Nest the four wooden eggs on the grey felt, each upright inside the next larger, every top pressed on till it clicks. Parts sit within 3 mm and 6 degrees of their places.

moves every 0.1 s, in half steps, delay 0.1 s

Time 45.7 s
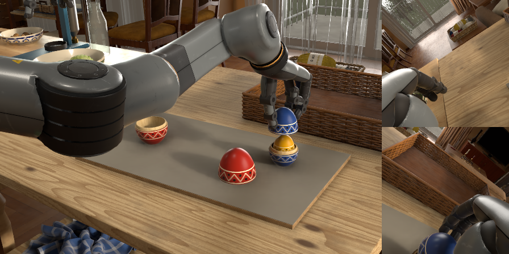C524 R540598469502600503575496567042t516518623i526577625m506577624r487542557e466555380 L421551528500600500453500412096t517513622i529394623m506393625r482393621e321520514

R500502500
hold
R500504500
R498514499
R497526498e500496496
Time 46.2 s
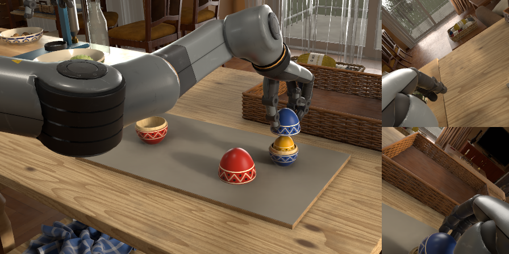C524 R540598468503600503574496567042t516518623i526577625m506577624r487542557e466555379 L421551528500600500453500412096t517513622i529394623m506393625r482393621e321520514

R497534498
R500532500
R500526500
R500518500
R498514499
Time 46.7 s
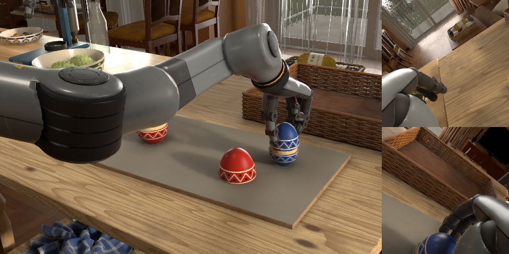C524 R540606468503600503574496567042t516518623i526577625m506577624r487542557e465556379 L421551528500600500453500412096t517513622i529394623m506393625r482393621e321520514

R498514499
R500516500
R500518500
R500522500
R500528500
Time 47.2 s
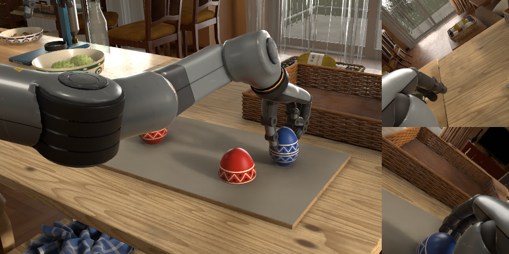C524 R540608468503600503574495567042t516518623i526577625m506577624r487542557e465558379 L420551528500600500453500412096t517513622i529394623m506393625r482393621e321520514

R500528500
hold
hold
R498502499t503518497r500501499
R491478503
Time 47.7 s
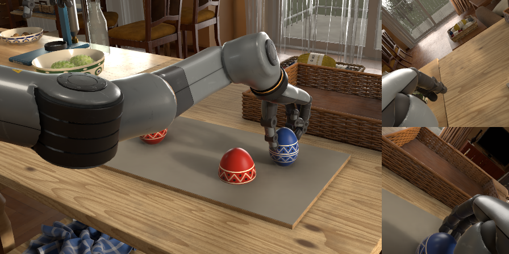C524 R540608468504600504574495567042t516518623i526577625m506576624r487542557e465558379 L420551528500600500453500412096t517513622i529394623m506393625r482393621e321520514

R465456518500498500500
R434440532500496500500
R413448539500496500500
R407460545500496500500
R406474546500496500500
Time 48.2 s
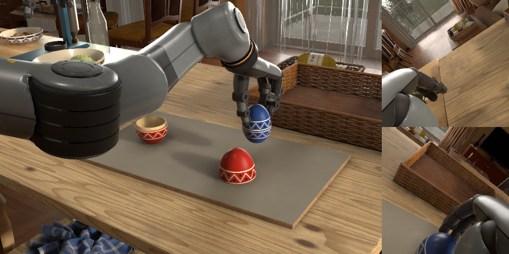C524 R528597474503600503573495568042t517518623i526577625m506576624r486543556e465554376 L421551528500600500453500412096t517513622i529394623m506393625r482393621e321520514

R406480546500496500500
R404484545499496502500e503498514
R404486545499494502500e505500522
R403488547500494500500
R402494549500496500500
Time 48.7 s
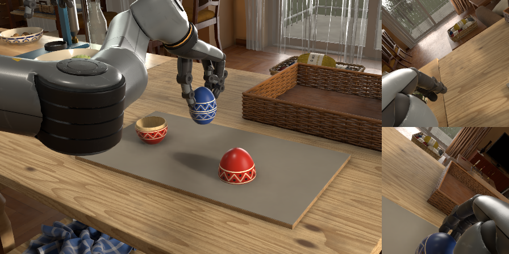C524 R499591488503600503570496571042t517518623i526577625m506576624r486543556e466554379 L421551528500600500453500412096t517513622i529394623m506393625r482393621e321520514

R402500549500496500500
R406508546500496500500
R422514536499496502500
R443516525
R472512513502498501500
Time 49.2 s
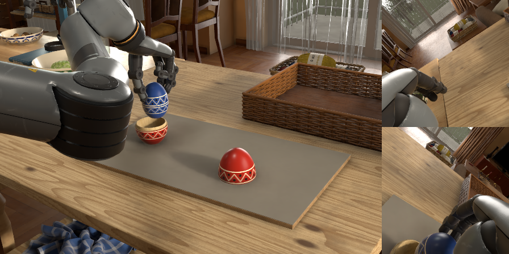C524 R476592500503600503568496573042t517518623i526577625m506576624r486543556e465561390 L421551528500600500453500412096t517513622i529394623m506393625r482393621e321520514

R492506505
hold
hold
Rt501518497
R500502500
R501514503
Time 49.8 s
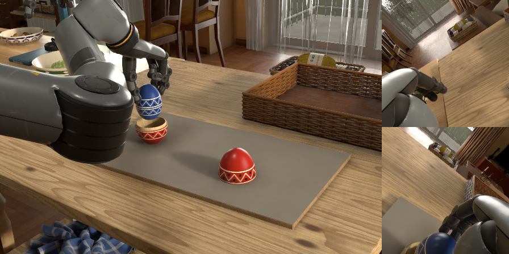C524 R474593501503600504567495574042t517518623i526577625m506576624r486543556e465563391 L421551528500600500453500412096t517513622i529394623m506393625r482393621e321520514

R500528504
R500538504
R501542503
R500542500
R500538500e498502499
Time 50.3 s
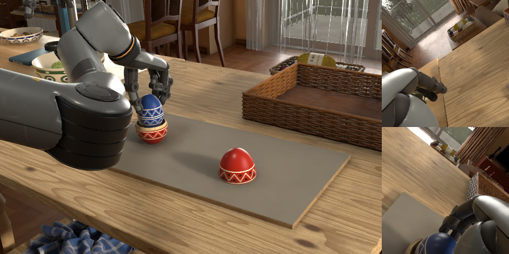C524 R474600502503600504567496574042t517518624i526577625m506576624r486543556e464566392 L421551528500600500453500412096t517513622i529394623m506393625r482393621e321520514

R500528500
R500518500
hold
hold
hold
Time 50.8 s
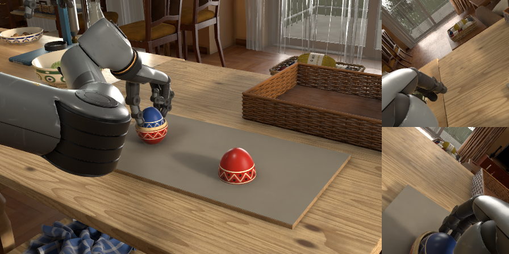C524 R474607502503600504567495574042t516518624i526577625m506576624r486543556e463568391 L421551528500600500453500412096t517513622i529394623m506393625r482393621e321520514

R500502500500502500500t501509499i500495499m500496499
Rt500499500i500499500m500499500
Ri500501500m500501500
R498500499t500499500i500502500m500502500
R501482498t500499500i500503500m500503500
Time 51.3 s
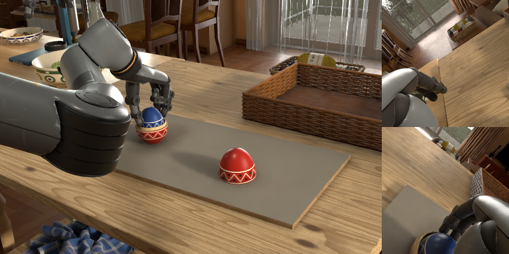C524 R474607502503600504568495573044t516516624i526578625m506577624r486543556e463568391 L421551528500600500453500412096t517513622i529394623m506393625r482393621e321520514

R508464491500498500500t500498500i500503500m500503500
R532462468t500491500i501507500m500508500r500498504
R556472443497500501500t500487500i501512500m500513500r500497506
R568484432t500483500i501515500m500516500r500498507
R572494430i501510500m500511500r500499506
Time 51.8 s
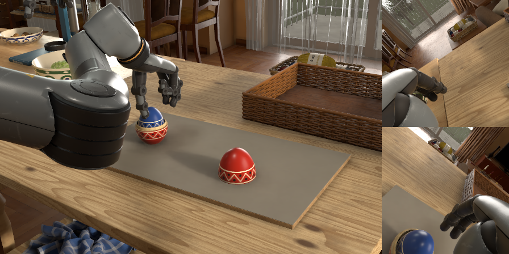C524 R480599495503600503567496574062t516508624i527587625m506587625r487541560e465561384 L421552528500600500453500412096t517513622i529394623m506393625r482393621e321520514

R572502430m500505500r500500504
R572504430e493440441
R572508430499500502500t501500500r500500501e492434450
R570512431r500500501e487440454
R570514431
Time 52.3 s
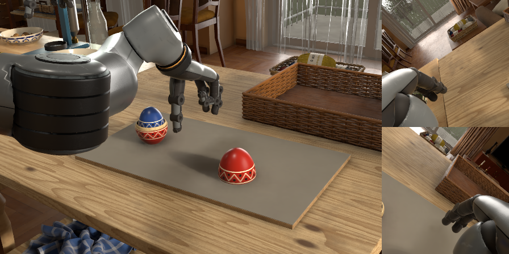C524 R500598476502600502567497574084t516496624i528597625m506597625r487540566e463547367 L421551528500600500453500412096t517513622i529394623m506393625r482393621e321520514

R568516432
R557518444
R542516461497502501500
R522510481
R506506494
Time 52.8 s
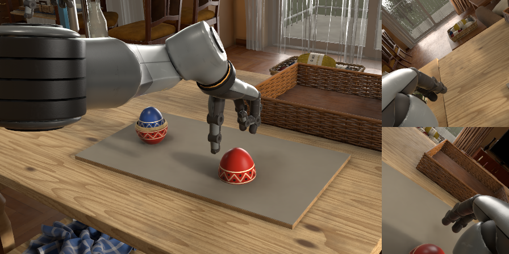C524 R516602460502600502567497574084t517497624i528597625m506597625r487540567e460539360 L421551528500600500453500412096t517513622i529394623m506393625r482393621e321520514

hold
hold
R500524500t500502500i500498500m500497500
R502546501503500499500t500504500i500496500m500496500
R501556503m500496500
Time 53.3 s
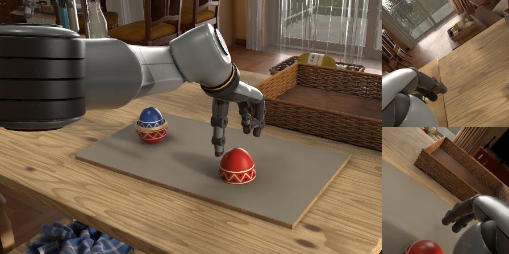C524 R516603459502600501568498574084t517497624i528597625m506597625r487540567e460540360 L421551528500600500453500412096t517513622i529394623m506393625r482393621e321520514

R501554503t500503500i500499500m500498500
R499542502t500500499
R497526501t500504500i500498500m500497500
R497512501t500511501i500494501m500494500r500500497
R500506500t500499500i500499500m500501500r500500501
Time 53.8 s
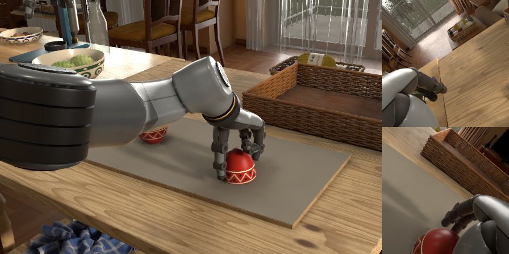C524 R516616459502600502568497574074t517502623i528593625m506592625r487540567e460549361 L421551528500600500453500412096t517513622i529394623m506393625r482393621e321520514

Rm500503500r500500501
Ri500503499
Rt500501500i500500499m500496500
R502500501t500509500i499494500m500490500
R502498501t500512500i499488500m500488500
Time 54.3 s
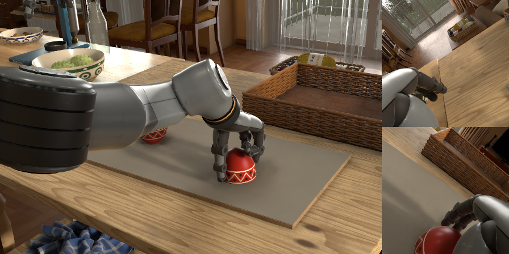C524 R516616459502600502568497574073t517502624i528592625m506592625r487540567e460550361 L421551528500600500453500412096t517513622i529394623m506393625r482393621e321520514

Rt500502500i500498500m500499500
Rt500506500i500498500m500499499r500500498
Rt500514500i500496500m500496499r500500497
Rt501517499i500493500m500493499r500500497
Rt501515499m500492499r500500497
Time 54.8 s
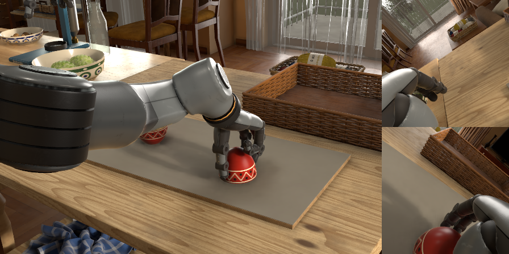C524 R517616459502600502568497574062t517508624i527586625m506586625r487540566e460550361 L421551528500600500453500412096t517513622i529394623m506393625r482393621e321520514

R499500502t501516499i499490500m500490499r500500497
R495486504t501516498m500489498r500500497
R489468510r500500497
R473454528
R454446546t501518498m500491499r500501497
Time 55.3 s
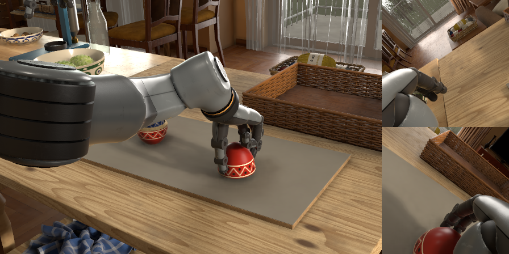C524 R516612460502600503568497574059t517509624i527585625m506585624r487540560e460548361 L421551528500600500453500412096t517513622i529394623m506393625r482393621e321520514

R439448561
R433456567
R428462570499498502500t502518499r500501499
R427468572
R427472572
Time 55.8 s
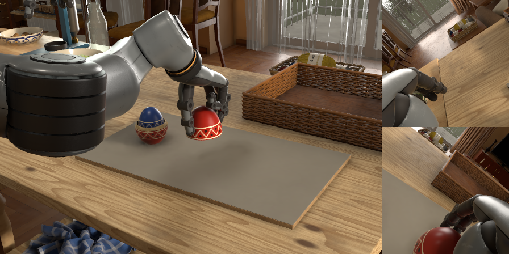C524 R502600474502600502568497574059t516509623i527585625m506585624r487541558e463549368 L421551528500600500453500412096t517513622i529394623m506393625r482393621e321520514

R426474574
R425480576
R427486572
R439496558
R456502543e499510549
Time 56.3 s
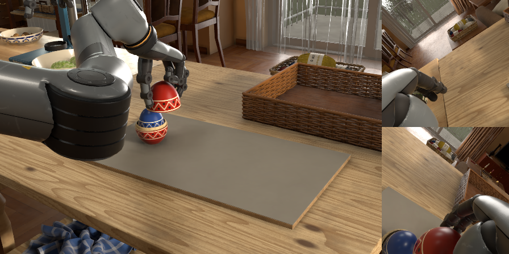C524 R480593496501600502567498574059t517509624i527585625m506585624r487542557e466560387 L421551528500600500453500412096t517513622i529394623m506393625r482393621e321520514

R476504523
hold
R498504499500500500500
hold
R500506500
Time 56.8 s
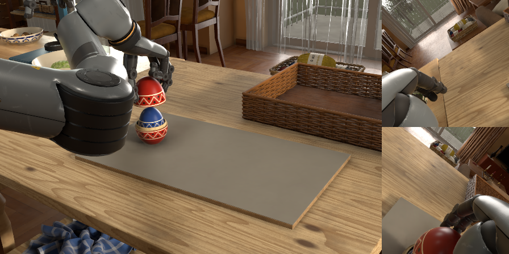C524 R474593502501600502567498574059t517509624i527585625m506585624r487542557e465562393 L421552528500600500453500412096t517513622i529394623m506393625r482393621e321520514

R503520499502500501500
R504536498503500502500
R502548497
R501550498502500501500
R500538500
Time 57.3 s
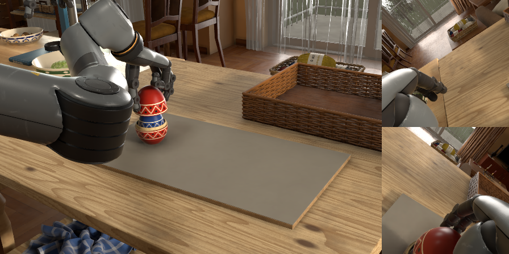C524 R475599502500600503567497574059t517509624i527585625m506585624r487542557e464564392 L421551528500600500453500412096t517513622i529394623m506393625r482393621e321520514

R499522502
R500516500
R500514500
R500516500
R500518500
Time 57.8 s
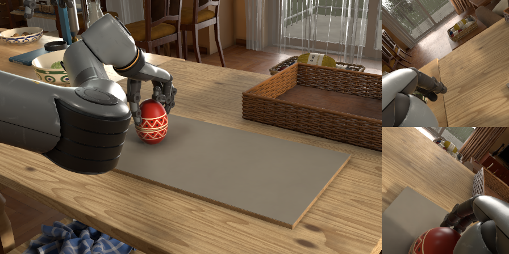C524 R475606502500600504567497574059t517509624i527585625m506585625r487542557e464567391 L421551528500600500453500412096t517513622i529394623m506393625r482393621e321520514

R501522498
R501528498
R501528498
hold
hold
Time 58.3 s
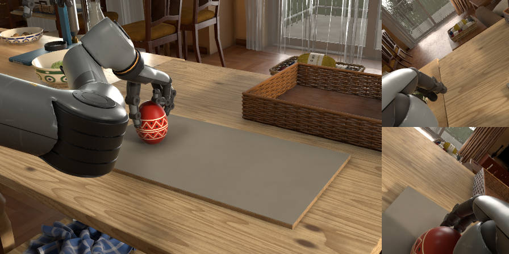C524 R474607502501600505567496574059t517509624i527585625m506584624r487542557e463568391 L420551528500600500453500412096t517513622i529394623m506393625r482393621e321520514

R501512498t501509500i500496500m500496500
R501500498t500501500i500500501m500499500
R503498499t500499500i500501500m500501500
R501498498t500498500i500501500m500501500
R498488499t500498500i500502500m500502500
R500474500t500498500i500503500m500503500
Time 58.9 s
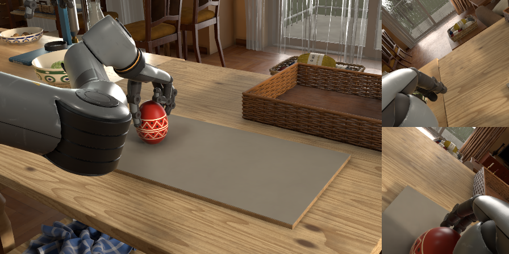C524 R475606502500600504567498574063t517507624i527586625m506586625r487542557e463567391 L421552528500600500453500412096t517513622i529394623m506393625r482393621e321520514

R500454500t500492500i501508500m500508500r500499504
R500436500t500487500i501513500m500513500r500498506e513464506
R495420497m500511500r500498506
R492414490r500499505
R485424483r500500504
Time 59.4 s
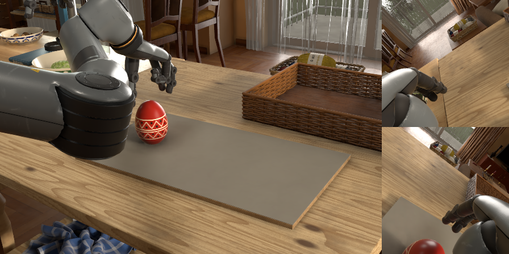C524 R474592502500600504567497574089t517494624i528601625m506599625r487540562e466561392 L421552528500600500453500412096t517513622i529394623m506393625r482393621e321520514

R482444479m500501500
R488470485
R496492495
hold
hold
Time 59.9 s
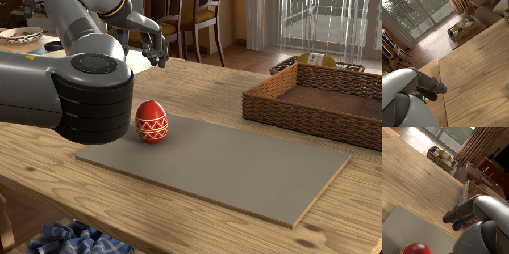C524 R471579498500600504567497574092t517492624i529601625m506601625r487540566e467556390 L421551528500600500453500412096t517513622i529394623m506393625r482393621e321520514

hold
hold
hold
hold
hold
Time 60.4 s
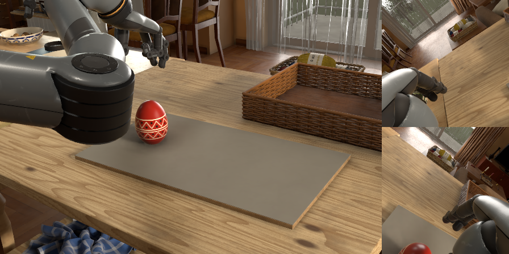C524 R471579498500600504567497574092t517492624i529601625m506601625r487540566e467556390 L421551528500600500453500412096t517513622i529394623m506393625r482393621e321520514

hold
hold
hold
hold
hold
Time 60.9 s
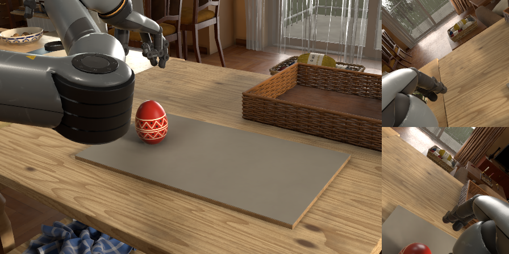C524 R471579498500600504567497574092t517492624i529601625m506601625r487540566e467556390 L421551528500600500453500412096t517513622i529394623m506393625r482393621e321520514

done
